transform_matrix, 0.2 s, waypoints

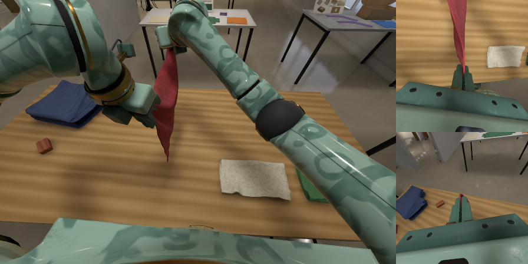R 655 146 1213, 76 42 -50, 49 -87 0, 3. L 344 147 1153, 24 -11 -96, -23 -97 6, 3. Base. Camera 122 6 1421, 60 5 -80, 8 -100 0
right matrix: 0.434 0.485 0.759 0.655 0.242 -0.874 0.421 0.146 0.868 0.001 -0.496 1.213; gripper: 0.003
left matrix: 0.944 -0.230 0.238 0.344 -0.208 -0.972 -0.114 0.147 0.257 0.058 -0.965 1.153; gripper: 0.003
base: 0.000 0.000 0.000

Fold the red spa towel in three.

right matrix: 0.449 0.430 0.783 0.662 0.215 -0.903 0.373 0.163 0.868 0.001 -0.497 1.188; gripper: 0.004
left matrix: 0.977 -0.161 0.137 0.332 -0.153 -0.986 -0.068 0.164 0.146 0.046 -0.988 1.155; gripper: 0.004
